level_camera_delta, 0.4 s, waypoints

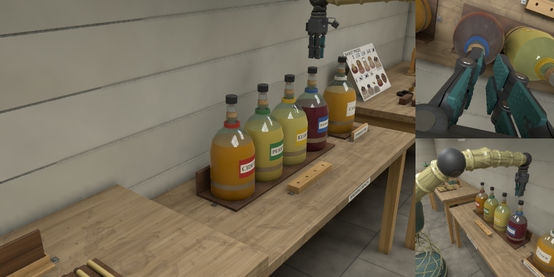R 454 323 1798, -1 100 0, -67 0 -75, 16. Base. Camera 770, -1 36 93, 100 3 0

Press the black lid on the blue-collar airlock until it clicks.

R522458422500500500556 B500500500
